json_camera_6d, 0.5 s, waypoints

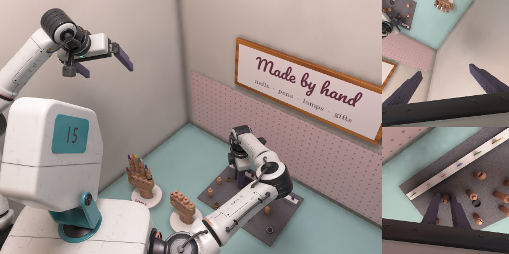R 193 215 1371, 6 73 68, 15 67 -73, 28. L -247 -171 1017, 19 22 96, -98 12 17, 128. Base. Camera 1930, -6 -73 -68
{"right": {"position": [0.193, 0.215, 1.371], "rotation": [0.986, -0.150, 0.072, 0.154, 0.666, -0.730], "gripper": 0.028}, "left": {"position": [-0.247, -0.171, 1.017], "rotation": [0.080, 0.968, -0.239, -0.978, 0.123, 0.171], "gripper": 0.128}, "base": [0.000, 0.000, 0.000]}

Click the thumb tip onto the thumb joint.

{"right": {"position": [0.193, 0.216, 1.371], "rotation": [0.987, -0.145, 0.067, 0.147, 0.667, -0.731], "gripper": 0.000}, "left": {"position": [-0.247, -0.171, 1.017], "rotation": [0.080, 0.968, -0.238, -0.978, 0.122, 0.170], "gripper": 0.128}, "base": [0.000, 0.000, 0.000]}
